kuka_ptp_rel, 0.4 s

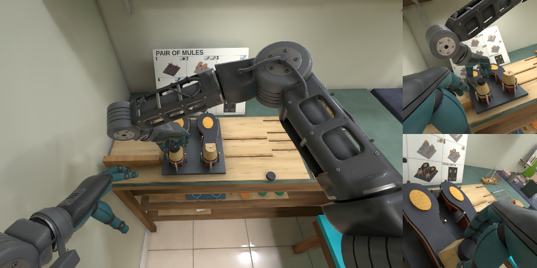R joints 109 31 -120 90 93 -108 159, 534 -257 1018, -1 -4 -100, -29 -96 4, 42, tips 15 18 124, 24 76 125, 6 76 125, -10 40 65. L joints 36 7 -28 120 50 -93 20, 437 -51 1107, -14 -39 -91, -70 69 -18, 96, tips 15 12 123, 21 -106 124, 4 -106 125, -13 -107 122. Torso joints 362. Head -46 50. Camera 213 -56 1522, 44 -46 -77, -72 -69 0

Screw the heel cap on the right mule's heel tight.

R: PTP_REL {A1 6.81, A2 9.79, A3 -4.03, A4 20.02, A5 -20.51, A6 15.30, A7 -28.97}
R: GRIP(42.8)
